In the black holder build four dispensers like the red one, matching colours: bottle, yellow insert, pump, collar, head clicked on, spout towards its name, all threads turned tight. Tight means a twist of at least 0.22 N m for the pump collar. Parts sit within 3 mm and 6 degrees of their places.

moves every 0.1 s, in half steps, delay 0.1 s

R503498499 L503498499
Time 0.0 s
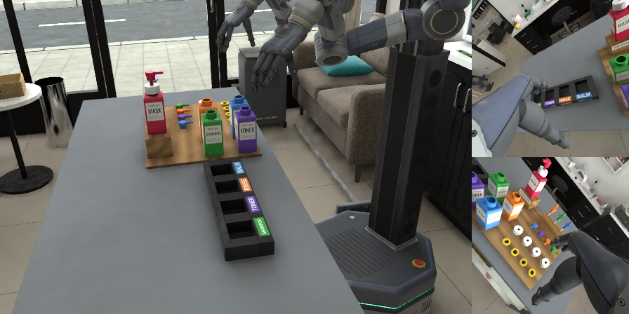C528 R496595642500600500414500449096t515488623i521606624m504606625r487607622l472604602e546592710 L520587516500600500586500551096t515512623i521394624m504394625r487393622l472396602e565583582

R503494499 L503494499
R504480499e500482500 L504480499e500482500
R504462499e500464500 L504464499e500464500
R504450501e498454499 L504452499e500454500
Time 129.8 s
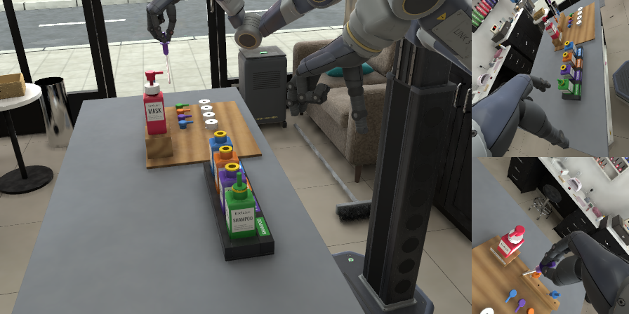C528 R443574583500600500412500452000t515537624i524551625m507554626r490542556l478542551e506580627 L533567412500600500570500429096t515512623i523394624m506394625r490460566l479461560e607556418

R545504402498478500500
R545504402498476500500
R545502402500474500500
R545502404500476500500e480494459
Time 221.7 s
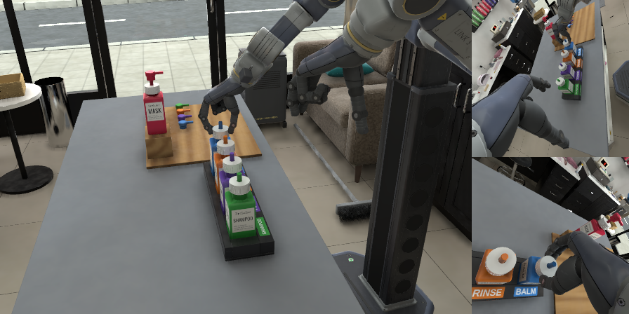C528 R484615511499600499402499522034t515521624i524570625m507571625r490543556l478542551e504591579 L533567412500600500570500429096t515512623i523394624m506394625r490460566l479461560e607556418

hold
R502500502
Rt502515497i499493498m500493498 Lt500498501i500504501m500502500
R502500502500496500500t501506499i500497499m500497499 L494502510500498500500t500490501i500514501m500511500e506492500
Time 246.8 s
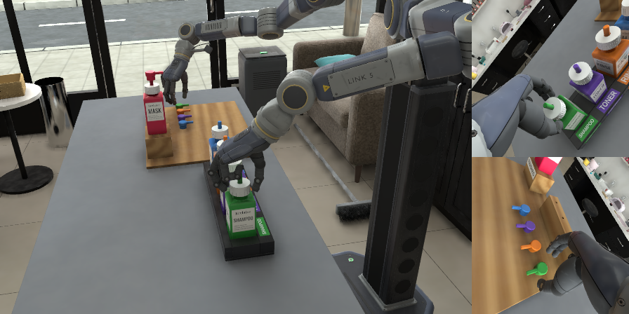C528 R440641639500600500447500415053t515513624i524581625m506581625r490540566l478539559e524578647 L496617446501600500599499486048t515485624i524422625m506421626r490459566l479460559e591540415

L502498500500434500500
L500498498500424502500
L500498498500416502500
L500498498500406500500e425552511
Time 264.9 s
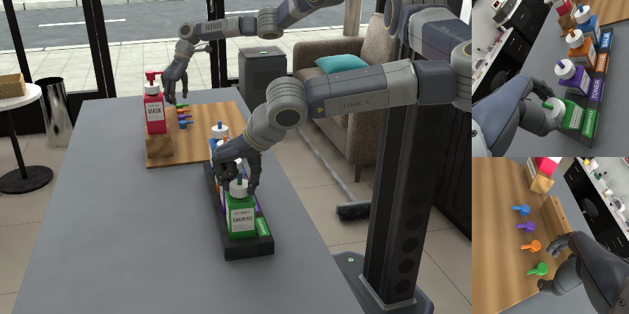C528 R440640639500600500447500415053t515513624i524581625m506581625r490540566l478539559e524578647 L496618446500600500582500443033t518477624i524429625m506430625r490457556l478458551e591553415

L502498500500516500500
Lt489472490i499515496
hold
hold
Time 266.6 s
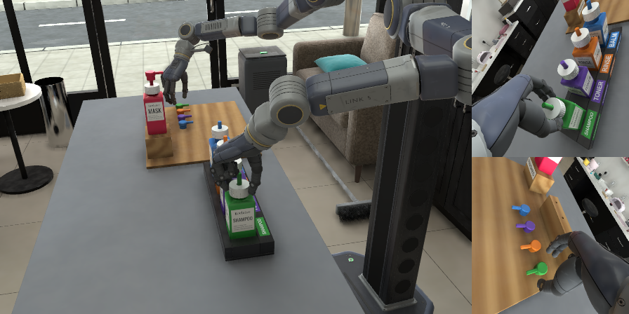C528 R440640639500600500447500415053t515513624i524581625m506581625r490540566l478539559e524578647 L496618446500600500589500453040t517481624i525426625m505426625r490457556l478458551e592550415

L502500500500450500500t498507500i499494500m501493500r500503504l501503503e480422501
L504500502500452500500t498504500r500502507l500502505
L504496502500452500500
L502496502502450500500r500501503l500500503
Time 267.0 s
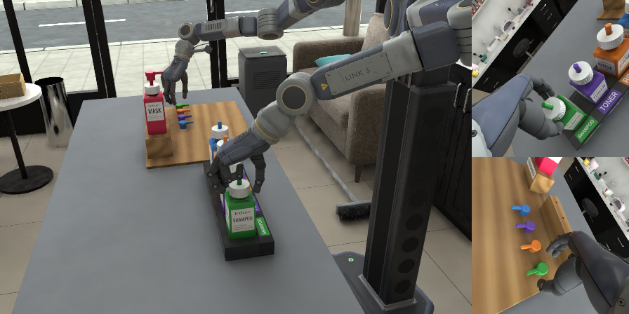C528 R440640639500600500447500415053t515513624i524581625m506581625r490540566l478539559e524578647 L496618446500600500599500488054t515488624i524419625m506419625r490460562l478461556e589535415

L502498500502450500500r500500502
L502500498500442500500r500500502l501500502
L500498498500424500500
L500490500500426502500r500500502l500500502
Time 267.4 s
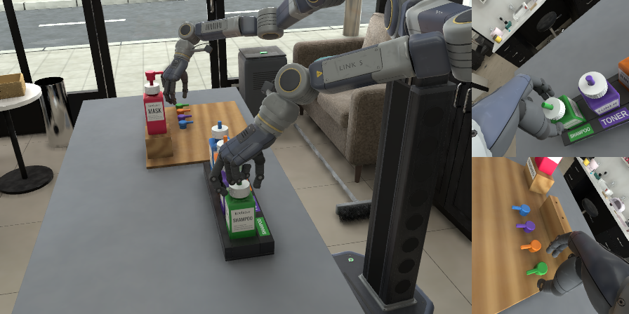C528 R440640639500600500447500415053t515513624i524581625m506581625r490540566l478539559e524578647 L496618446501600501596499530054t515488624i524419625m506419625r490460565l479461558e587541415

L500470502498456502500r500500501l500500501e466504502
L500456508498482500500
L499450522500486498500
L498456534500478500500
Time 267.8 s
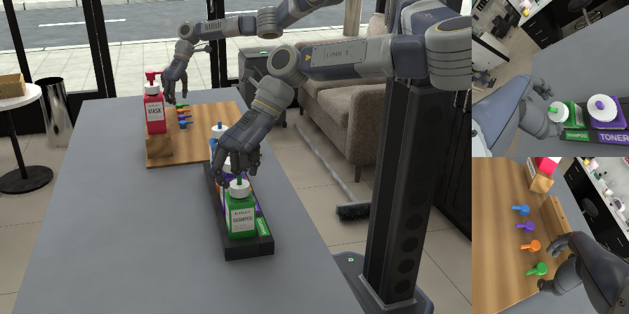C528 R440640639500600500447500415053t515513624i524581625m506581625r490540566l478539559e524578646 L496611447499600500582500557054t515488624i524419625m506419625r490460566l479461559e581544415

L496470534500472500500
L497486530500468500500
L497494526500466498500e435502517
L499494524500468500500e437498521
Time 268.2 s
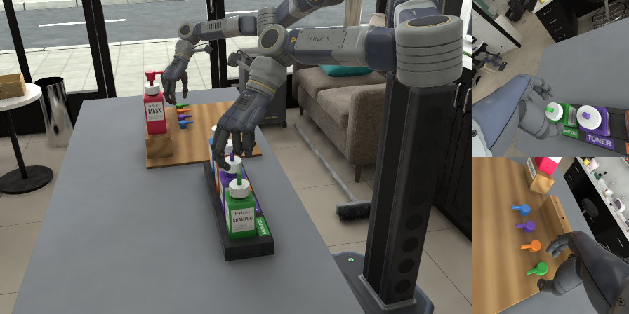C528 R440640639500600500447500415053t515513624i524581625m506581625r490540566l478539559e524578646 L495605454499600500568500573054t515488624i524419625m506419625r490460566l479461559e570544417

L499494522500468500500
L499494522500468500500
L499494524500466500500
L499496524500468498500e447504528
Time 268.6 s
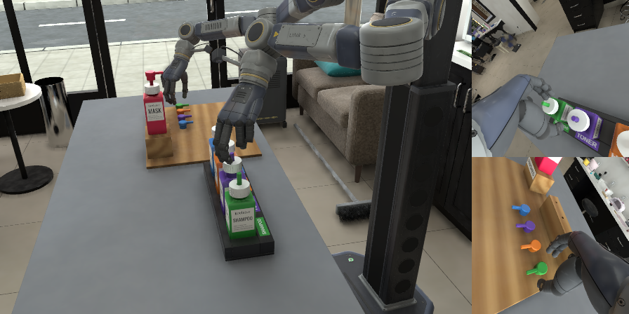C528 R440640639500600500447500415053t515513624i524581625m506581625r490540566l478539559e524578647 L494604459499600500548500588054t515488624i524419625m506419625r490460566l479461559e557544422

L497498522500472498500e451486528
L497498522500478500500e459480524
L499500522500482500500e465482524
L501502520500486500500e471488521
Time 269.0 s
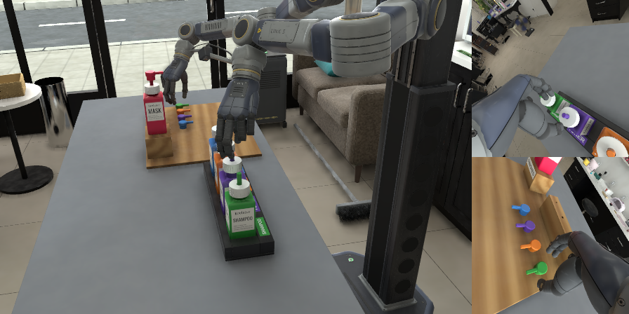C528 R440640639500600500447500415053t515513624i524581625m506581625r490540566l478539559e524578647 L493604465500600500529500596054t515488624i524419625m506419625r490460566l479461559e547543427

L501504516e477488519
L500502510500498500500e488488509
Le492494508
hold
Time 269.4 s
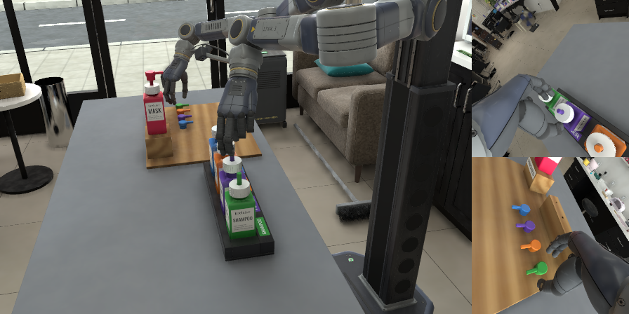C528 R440641639500600500447500415053t515513624i524581625m506581625r490540566l478539559e525578647 L492604468500600500524500597054t515488624i524419625m506419625r490460566l479461559e542540431

L504500498
hold
hold
Le500522500
Le504538496
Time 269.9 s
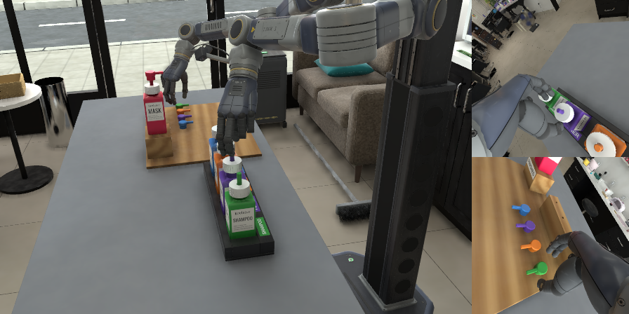C528 R440640639500600500447500415053t515513624i524581625m506581625r490540566l478539559e524578647 L493604468500600500525500597054t515488624i524419625m506419625r490460566l479461559e542540431

L502502498t500496500i500504500m500504500e502542500
L502516498t500495500i500505500m500505500e502536500
L502530498t500495500i500505500m500505500e500524502
L502542498t500496500i500505500m500505500e498520504
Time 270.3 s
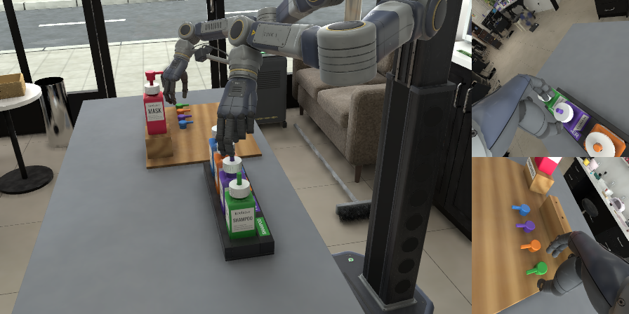C528 R440640639500600500447500415053t515513624i524581625m506581625r490540566l478539559e524578647 L492606468500600500525500597048t515485624i524422625m506422625r490460566l479461559e543548431

L502546500t500496500i500505500m500505500
L502536500500502500500t500496500i500505500m500505500
L502520500500506500500t500496500i500505500m500505500
L504510498500512502500t500497500i500501500m500502500
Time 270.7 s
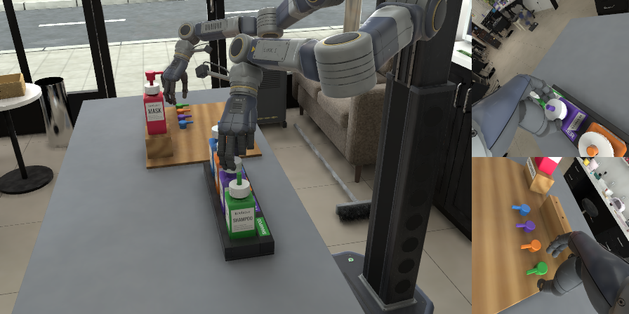C528 R440640639500600500447500415053t515513624i524581625m506581625r490540566l478539559e525578647 L492615468500600500525500597038t515481624i524428625m506428626r490460566l479461559e543552431

L504506498500518502500t500489498i500504499m500504498r500500498l500500498
L504502500500532500500t501482496i499508498m500508497r500500497l501500497
L502502500500544500500t501480495i499509498m500509497r500500497e527478477
L502502498502544500500t500480495i499511498m500511497r500500497l501499497
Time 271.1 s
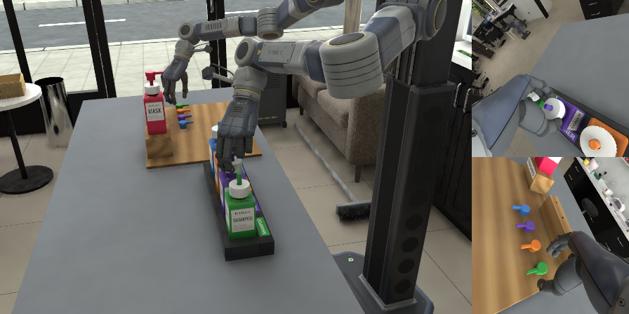C528 R440640639500600500447500415053t515513624i524581625m506581625r490540566l478539559e525578647 L492616468500600499539501592035t516479624i524429625m506429625r490460564l479461558e545552429

L504500498502540500500r500500497
L504500498500538500500r500500497l500500498
L504502498500538500500r500500497l500500498e531480481
L502502498500536500500
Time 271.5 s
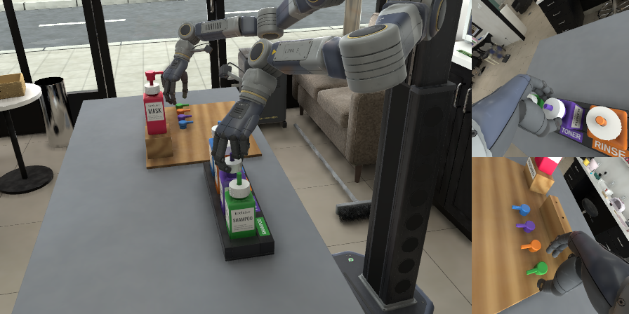C528 R440640639500600500447500415053t515513624i524581625m506581625r490540566l478539559e524578647 L492616468500600500566500576034t516478624i524430626m507429625r490460561l479460555e552548424

L504502498500540500500r500499497l500499498
L504502498502566500500e563472473
L502502498502592498500
L504502498500590500500r499499499l500499499e563448483
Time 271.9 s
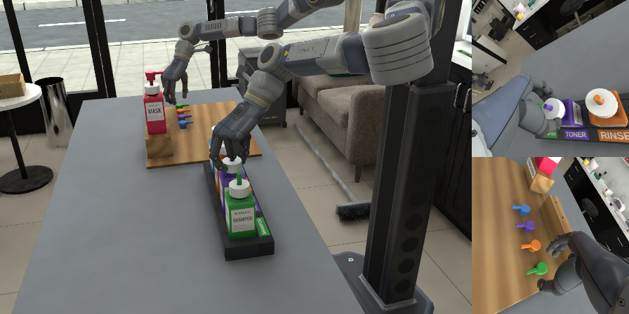C528 R440640639500600500447500415053t515513624i524581625m506581625r490540566l478539559e524578647 L492616468500600500588500547034t516479624i524430625m507429625r490459557l479460552e562542420

L504504498500576500500
L504504498502568500500
L504502498502560500500r500498499e512456505
L502502496500536500500
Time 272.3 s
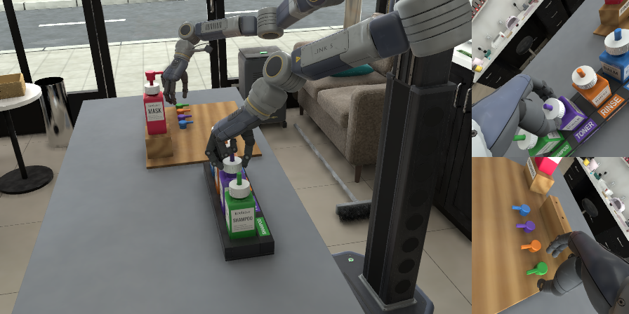C528 R440640639500600500447500415053t515513624i524581625m506581625r490540566l478539559e524578647 L492616468500600500599500488034t515478624i524430625m507429625r490459557l478459551e571530418

hold
hold
hold
Le506516494
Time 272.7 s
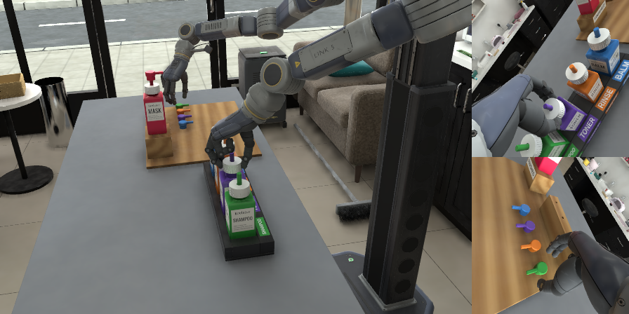C528 R440640639500600500447500415053t515513624i524581625m506581625r490540566l478539559e524578647 L492616468500600500596500472034t515478624i524430625m507429625r490457556l478459551e572527418

Le519546487
Le527568483
Le527578487
Re498504498 L502502498e524580493
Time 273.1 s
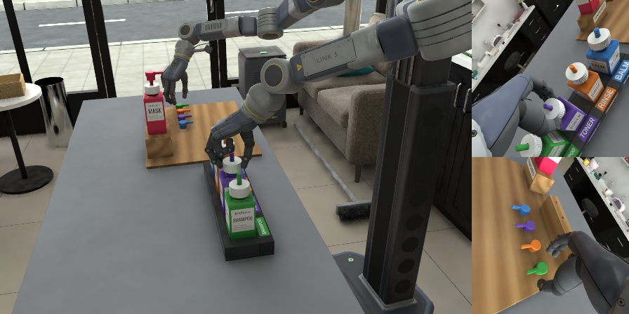C528 R440640639500600500447500415053t515513624i524581625m506581625r490540566l478539559e524578647 L492616468500600500596500472034t515478624i524430625m507429625r490457556l478459551e576535416

Le524584497
Le522584503
L502502498500500500500e520582509
Le517584515
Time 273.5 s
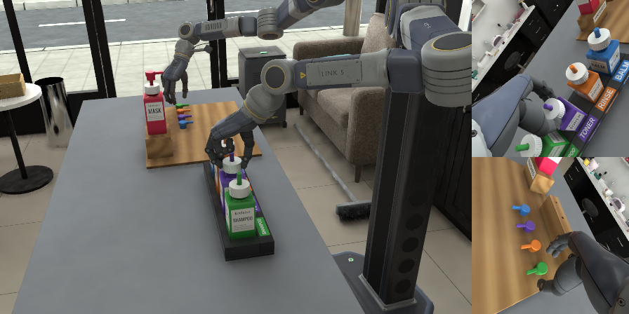C528 R440640639500600500447500415053t515513624i524581625m506581625r490540566l478539559e524578646 L492616468500600500596500472034t515479624i524430625m507429625r490457556l478459551e581553416

Lt502480495e511574519
hold
hold
hold
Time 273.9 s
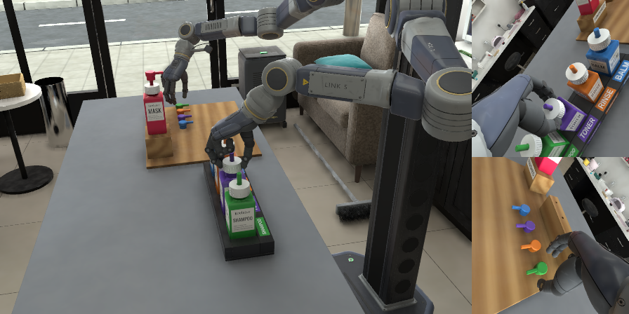C528 R440640639500600500447500415053t515513624i524581625m506581625r490540566l478539559e524578646 L492616468499600500596501472034t516479624i524430625m507429625r490457556l478459551e584566418

L502502498500510500500
L504502498500524498500
L504502498500542498500
L502502498500560500500
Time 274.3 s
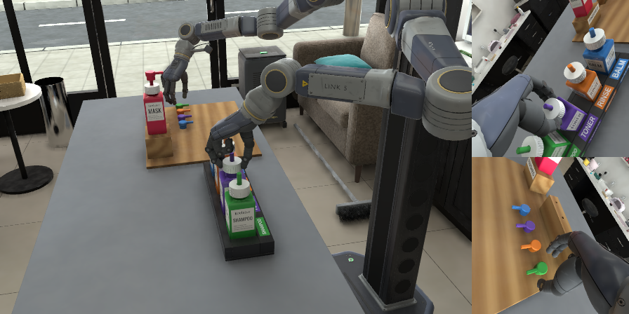C528 R440640639500600500447500415053t515513624i524581625m506581625r490540566l478539559e524578646 L492616468500600500593500464034t516479624i524430626m507429625r490457556l478459551e584565418

L502502498500574500500
L502502498500582498500
L502502498500590498500
L502502498500594500500
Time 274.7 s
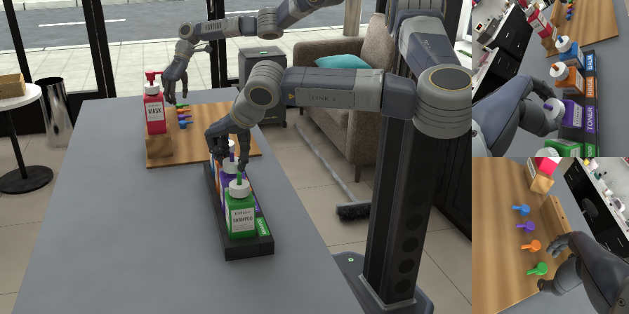C528 R440640639500600500447500415053t515513624i524581625m506581625r490540566l478539559e524578646 L492616468500600499563500423034t516479624i524430626m507429625r490457556l478459551e579565419

L502504498500596500500e415492520
L504502498500596498500
L502502498500596498500
L502502500500596498500e408474540
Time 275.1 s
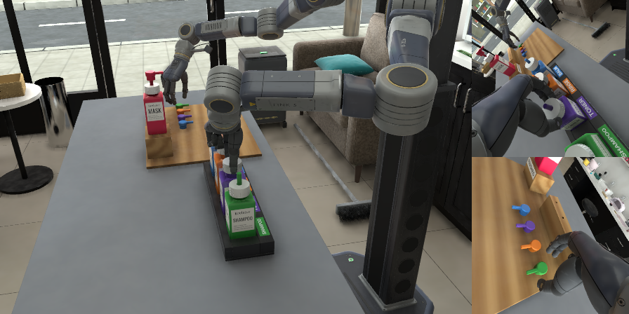C528 R440640639500600500447500415053t515513624i524581625m506581625r490540566l478539559e524578646 L492616468499600500498500400034t516478624i524430626m507429625r490457556l478459551e562564423

L502502498498596500500
L502502498498594500500
L502502498500564498500
L502502500500526498500
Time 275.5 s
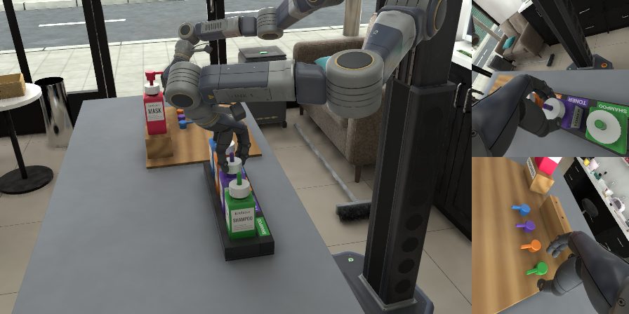C528 R440640639500600500447500415053t515513624i524581625m506581625r490540566l478539559e524578646 L492616468499600500433500425034t516479624i524430626m507429625r490457556l478459551e545560431

hold
hold
L502500498498496500500t499483496i498509498m500508498
L502498498498486500500t500493499i499504499m500503499e504494494
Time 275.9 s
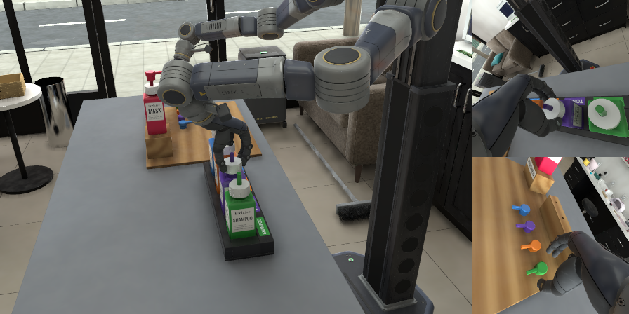C528 R440640639500600500447500415053t515513624i524581625m506581625r490540566l478539559e525578646 L492616468500600501425500433034t517479624i524430626m507429625r490457556l478459551e542559433

L502498500500470500500t500501500i500499500m500499500
L502500500500452500500t501502500i500498500m500498500
L504500498500428502500t501503500i500497500m500497500e558520467
L504500498500406502500t501503500i500496500m500497500
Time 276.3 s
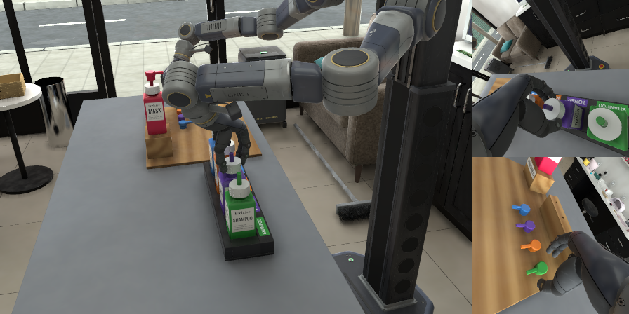C528 R440641639500600500447500415053t515513624i524581625m506581625r490540566l478539559e525578647 L492616468500600500441500419038t515481624i524428626m507427625r490457556l478459551e546560430

L504498498500398500500t500504500i500494500m500495500r500502503l500501501e590522460
L502498498502396500500t499502500r500503504l501502505
L502498500502396502500r500502506e593514472
L502498500500398502500l500501503
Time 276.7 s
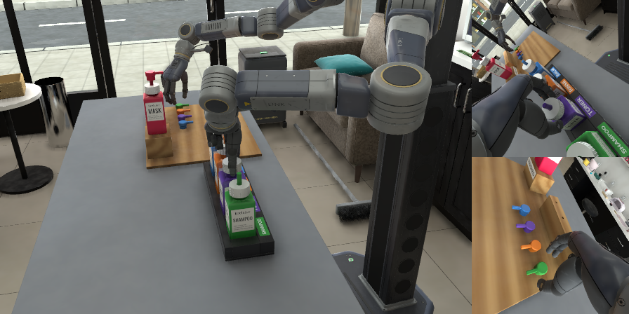C528 R440640639500600500447500415053t515513624i524581625m506581625r490540566l478539559e525578646 L492616468500600500511499401047t516484624i524422626m507422625r490459559l478460553e565565422

L502498500500406500500l500500502
L502498500502414500500r500500502l500500502e549486488
L502500500502418500500r500500502e534492494
L502500500500420500500r500500502l501500502
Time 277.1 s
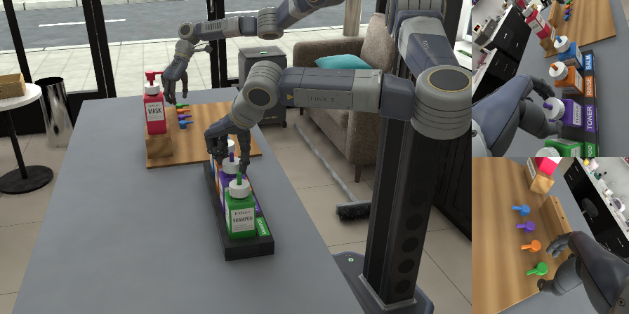C528 R440640639500600500447500415053t515513624i524581625m506581625r490540566l478539559e524578646 L492616468500600499573499432048t515485624i524422626m507421625r490460563l478461557e581564418

L502500502500422500500r500500502
L502500500500420500500r500500502e491534512
L502498500500416502500l500500501
L500498498500410502500
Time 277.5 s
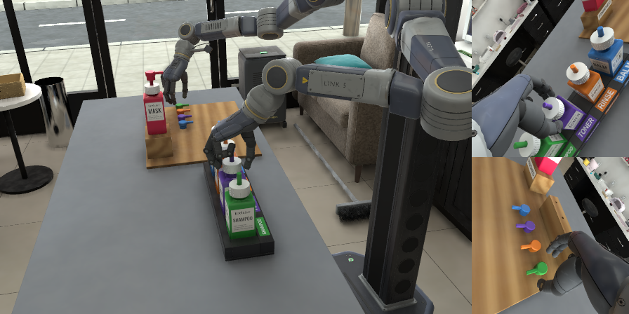C528 R440640639500600500447500415053t515513624i524581625m506581625r490540566l478539559e524578646 L493617468501600500599499484048t515485624i524422626m507421625r490460566l479461559e583567419

L500498498500402500500e428546533
L500500498500396500500
L500500498498394500500e397536553
L502500498498404498500
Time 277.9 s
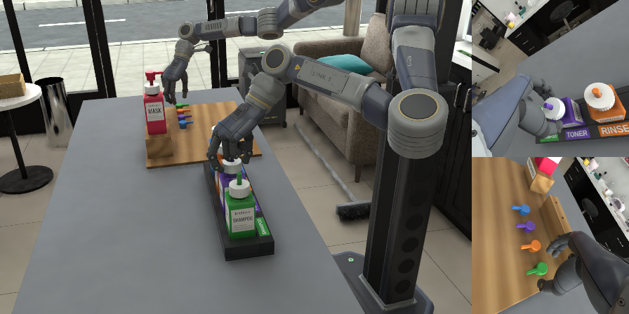C528 R440640639500600500447500415053t515513624i524581625m506581625r490540566l478539559e524578646 L492616468499600501585500553048t515485624i524422626m507421625r490460566l479461560e570578426

L502500500498420498500
L504502500500434498500e432490533
L504502498500442498500e430430501
L504498496500464498500e450430492
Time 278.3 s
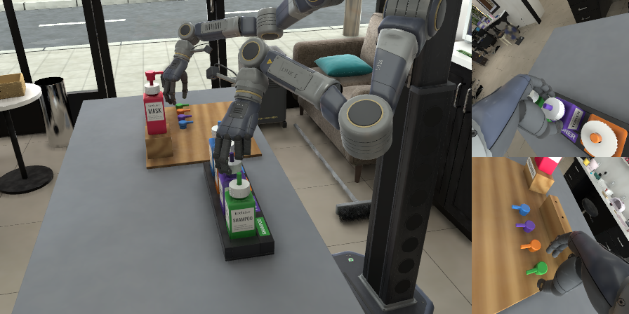C528 R440641639500600500447500415053t515513624i524581625m506581625r490540566l478539559e524578646 L492616468499600500538500593048t515485624i524422626m507421625r490460566l479461560e553581436

L502498496500486500500
L504500498500498500500
hold
Lt500496500i500505500m500505500
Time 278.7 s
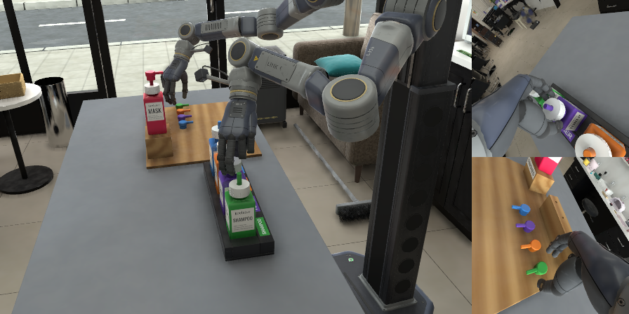C528 R440641639500600500447500415053t515513624i524581625m506581625r490540566l478539559e525578647 L492616468500600500522500598048t515485624i524422626m507421625r490460566l479461560e547573435

L500498500500504500500t500495500e498490496
L500498500500508500500t500495500i500506500m500505500e498482492
L502498498500512500500t500496500i500506500m500505500e502484490
L504500498500516500500t500501500i500506500m500505500
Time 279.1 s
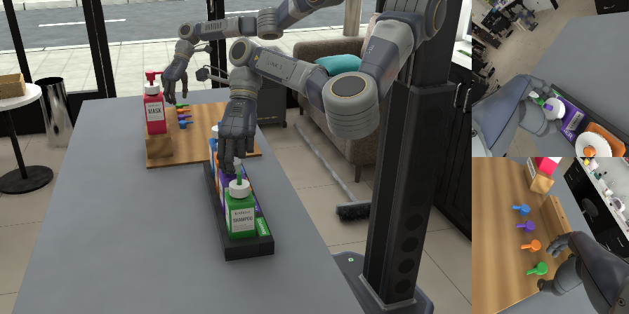C528 R440640639500600500447500415053t515513624i524581625m506581625r490540566l478539559e524578646 L492616468500600500525500597039t515480624i524427626m507426625r490460566l479461560e547571434

L504500498500530500500t500499500i500501500m500501500
L504502498500548500500t500490499i499503499m499503499r500500499l500500499
L502502498502572500500t500481496i499506498m499505498r500500497l501500497e558466453
L502500500502592500500t500479495i499510498m500508497
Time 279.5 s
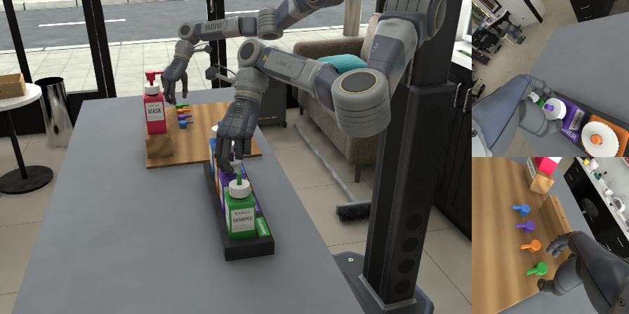C528 R440640639500600500447500415053t515513624i524581625m506581625r490540566l478539559e525578647 L492616468500600499547501588036t516480625i524428626m506429625r490460566l479461559e552568429

L504500500500602500500t501481495i499511497r500500497l501500497e593452446
L504500498500602500500t501481495i499513497m500510497r500500497
L504500498502598500500r500500497l500500498e582446468
L504502500502596500500r500500497l500500498
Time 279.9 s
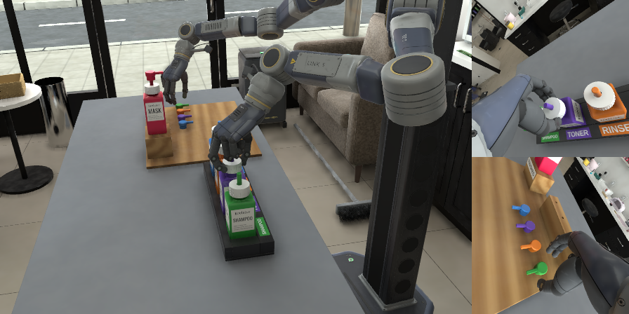C528 R440640639500600500447500415053t515513624i524581625m506581625r490540566l478539559e524578646 L492617468501600499594500535034t515478624i524429625m506430625r490460562l479461556e570558419

L502502500502582500500
L502500498502566500500t501480495r500499497l500499498
L502500498502560500500
L500502498500558500500
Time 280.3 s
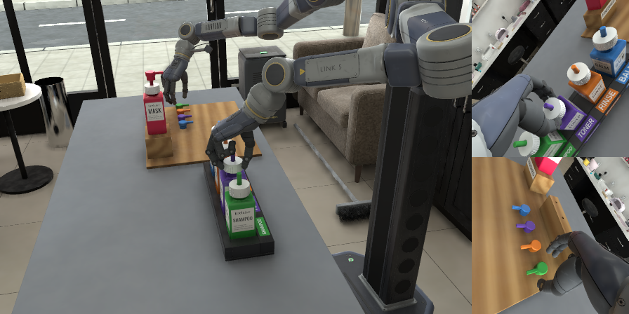C528 R440640639500600500447500415053t515513624i524581625m506581625r490540566l478539559e524578646 L493617468500600500597500474034t515478624i524429625m506430625r490460559l479460553e579546415

L500500498500560500500r500499498l500499499e490508502
L502500500500562500500t501482496i498511498m500508498
L504500500500566500500t501480495i498512498m500509497r499499499l500499499e484548505
L504500500500580500500t501486497i499509498m500506498r499499499l500499499
